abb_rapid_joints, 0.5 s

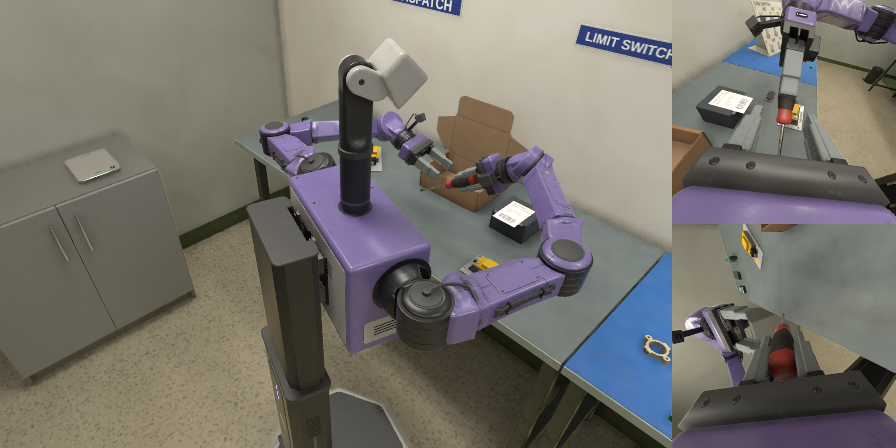R joints 92 9 93 72 118 74 7, 468 176 229, -35 74 -57, 24 -52 -82, 30. L joints 114 103 68 126 130 55 -78, 439 246 238, 39 -85 -34, -91 -42 0, 58. Torso joints 746. Base. Camera -270 -679 942, 30 72 -62, 92 -39 -2
T_ROB_R: MoveAbsJ [92.4,8.8,92.9,71.5,117.7,73.5,6.8], vmax, fine, tool0;
T_ROB_R: g_MoveTo 29.6;
T_ROB_L: MoveAbsJ [113.8,102.9,68.1,126.4,129.7,54.6,-78.1], vmax, fine, tool0;
T_ROB_L: g_MoveTo 57.8;
Set_torso [746.4];
Set_base [0.0,0.0,0.0];

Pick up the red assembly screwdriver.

T_ROB_R: MoveAbsJ [104.8,12.0,84.3,76.6,108.9,83.0,10.5], vmax, fine, tool0;
T_ROB_R: g_MoveTo 19.8;
T_ROB_L: MoveAbsJ [114.9,110.6,73.2,123.6,126.6,69.3,-82.9], vmax, fine, tool0;
